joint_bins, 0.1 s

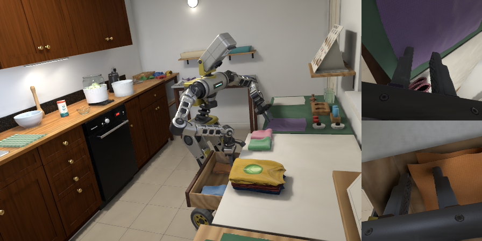R joints 33 65 -66 117 58 -70 35, 324 -260 719, 3 8 -100, 28 -96 -7, 31. L joints 26 69 -55 139 26 -55 156, 382 185 844, 61 -29 -73, 76 -5 65, 24. Torso joints 374. Base. Camera 1081 -1533 1501, -63 71 -31, 77 62 -14

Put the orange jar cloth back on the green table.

128 128 128 128 128 128 128 72 128 128 128 128 128 128 128 55 128 128 128 128
